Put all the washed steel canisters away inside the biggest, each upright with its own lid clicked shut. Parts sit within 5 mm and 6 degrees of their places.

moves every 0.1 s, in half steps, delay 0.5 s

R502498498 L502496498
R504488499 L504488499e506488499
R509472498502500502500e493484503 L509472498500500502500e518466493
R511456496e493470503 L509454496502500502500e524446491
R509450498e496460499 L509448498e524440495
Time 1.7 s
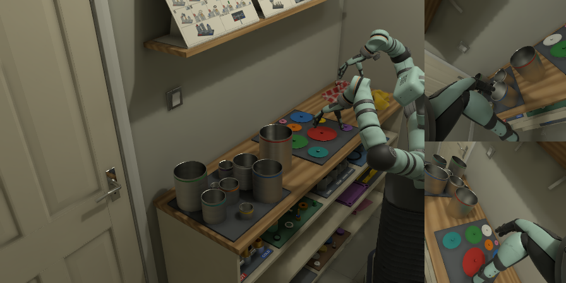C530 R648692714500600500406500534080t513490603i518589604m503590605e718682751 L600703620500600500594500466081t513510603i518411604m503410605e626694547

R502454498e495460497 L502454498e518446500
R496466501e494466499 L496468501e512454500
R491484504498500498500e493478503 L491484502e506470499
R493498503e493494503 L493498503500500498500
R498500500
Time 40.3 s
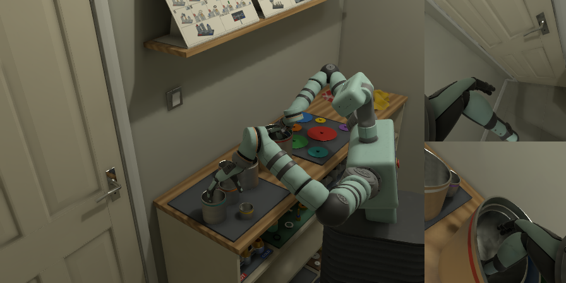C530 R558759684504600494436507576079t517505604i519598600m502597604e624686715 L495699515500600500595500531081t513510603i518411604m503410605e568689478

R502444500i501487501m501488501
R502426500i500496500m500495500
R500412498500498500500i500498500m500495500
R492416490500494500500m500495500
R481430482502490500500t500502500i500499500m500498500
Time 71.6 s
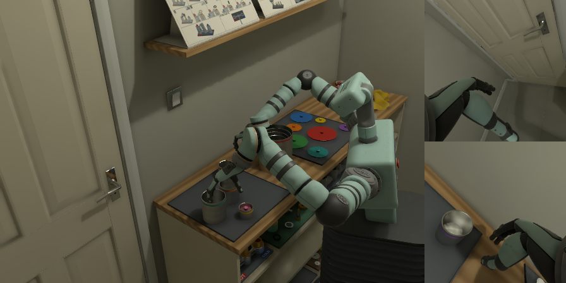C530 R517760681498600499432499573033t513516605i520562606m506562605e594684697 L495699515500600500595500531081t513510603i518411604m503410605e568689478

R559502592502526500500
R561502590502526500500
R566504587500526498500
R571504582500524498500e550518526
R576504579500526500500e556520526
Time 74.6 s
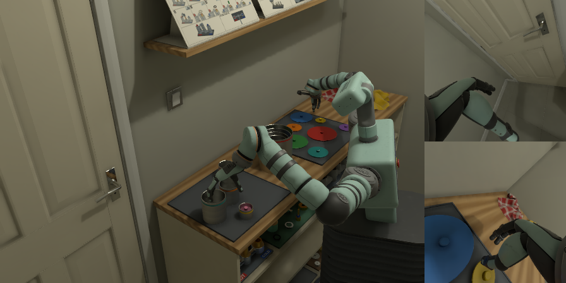C530 R631773798500600500555500584033t513516605i520562606m506562605e658700721 L496699516500600500595500531081t513510603i518411604m503410605e568689478

hold
hold
hold
hold
hold
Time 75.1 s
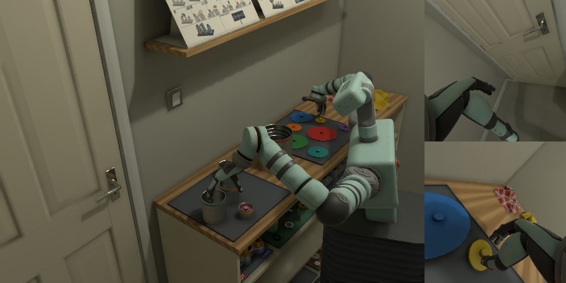C530 R636778791500600500557499582033t513516605i520562606m506562605e664699719 L495699516500600500595500531081t513510603i518411604m503410605e568689478

R500496498
R499496496
hold
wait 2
R501502496t500506500i500492500m500495500
R501508496
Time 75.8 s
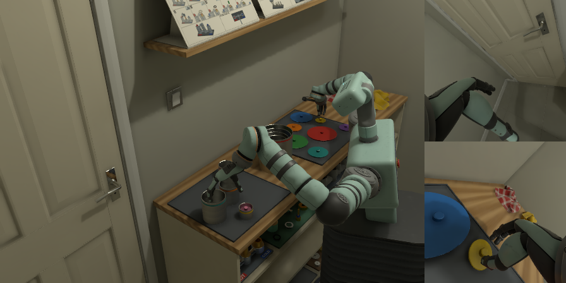C530 R636778791500600500557500582033t513516605i520562606m506562605e664699719 L495699515500600500595500531081t513510603i518411604m503410605e568689478

R500514498t500506500i500492499m500494500
R502518498500500502500t500505500i499492499m500494500
R503514496t500505500i499493500m500494500
R500508498i500495500m500494500
R500504498t500505500i500500499m500494500
Rt500505500i500501500m500494500
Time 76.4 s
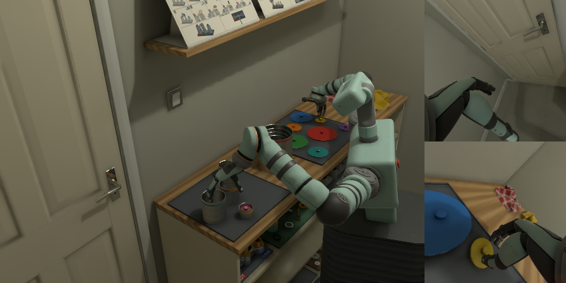C530 R635779790500600500557500582026t513520605i521557606m506559606e663699719 L495699515500600500595500531081t513510603i518411604m503410605e568689478

Rt500500499i500502500m500494500
Rt500504499i500498500m500498499
Rt501510497i499494499m499495497
Rt501517495i499492498m499494496
Ri499493497
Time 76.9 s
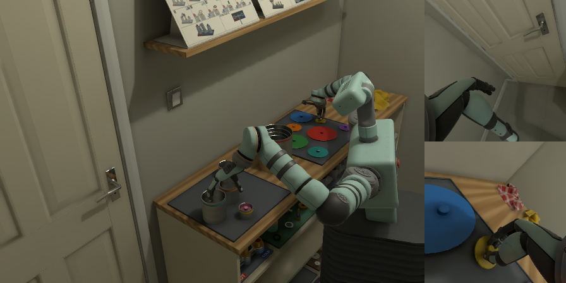C530 R635783790499600500557500582012t513525605i520549605m506551606e661700720 L495699515500600500595500531081t513510603i518411604m503410605e568689478

R502496498t501516494i499493497m500492496
R502488498t501515495
R500476498t500511497i499496499m500494498
R499456496
R496440489500498500500
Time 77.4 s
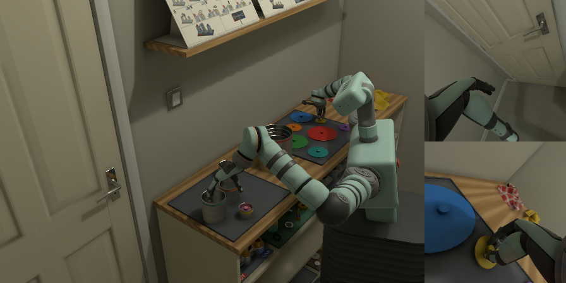C530 R635783790499600500557500582009t513527605i520548605m505549605e661700720 L495699515500600500595500531081t513510603i518411604m503410605e568689478

R484432470500494500500i498494498m499493496
R470430449500490500500t501513496m499492496
R455440432500486500500t501514495i498493497m499491496
R442450423500482500500t501515494
R434454421498480500500
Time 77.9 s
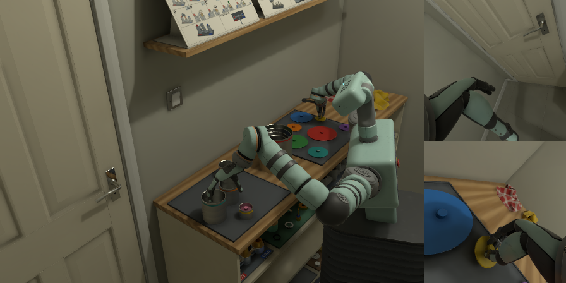C530 R635778790499600500557500582008t513528605i521548605m506550606e664699719 L495699516500600500595500531081t513510603i518411604m503410605e568689478

R432456423498478500500t501515495e500502500
R432460421498476500500
R435460419498476500500
R438460416498474500500
R441462410498474500500
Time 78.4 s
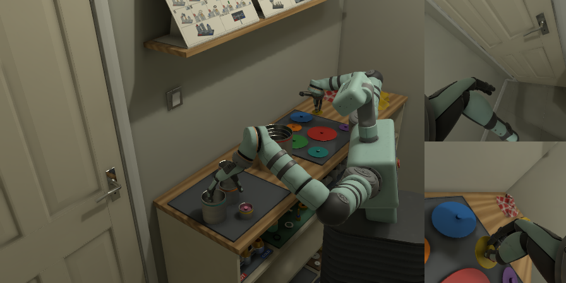C530 R625762775499600501548500588008t513528604i520548605m505549605e674696714 L496699515500600500595500531081t513510603i518411604m503410605e568689478

R445464409498474500500
R445464411498472500500
R438464416498470500500
R428464422498468500500
R423464429498466500500
